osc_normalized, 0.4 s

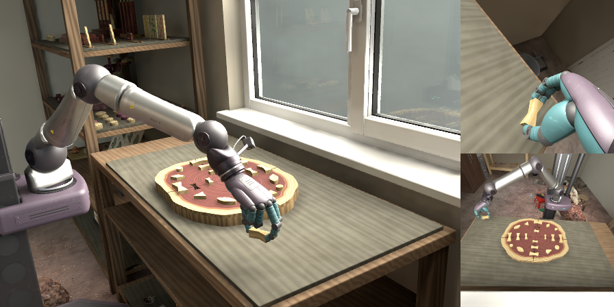R 396 -640 93, 0 0 -100, 34 -94 0, 43, tips 15 16 124, 23 74 125, 6 73 125, -10 41 57, -22 41 51. Base. Camera -97 -1412 582, 46 83 -31, 86 -50 -6

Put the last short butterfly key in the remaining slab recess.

[0.088, 0.562, 0.000, 0.012, -0.004, -0.141, 0.42, 0.000, 0.000, 0.000, 0.000, 0.000, 0.000, 0.000, 0.000, 0.000, 0.000, 0.000, 0.000, 0.000, 0.000, 0.000, 0.000, 0.000, 0.000]
